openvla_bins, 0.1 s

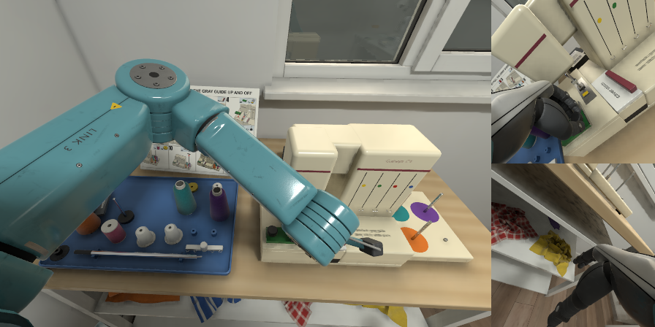R 432 475 453, 0 74 67, 38 -62 69, 96, tips 15 -12 123, 21 106 124, 4 106 125. L 104 150 461, 0 74 67, -1 67 -74, 14, tips 16 -33 124, 23 -62 125, 6 -62 125. Base. Head 22 42. Camera 1334, 0 -75 -67

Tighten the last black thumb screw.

128 128 128 128 128 128 255 128 128 128 128 128 128 128 128 128 128 128 128 128 156 153 0 128 129 129 128 128 128 128 128 128 128 128 128 128 128
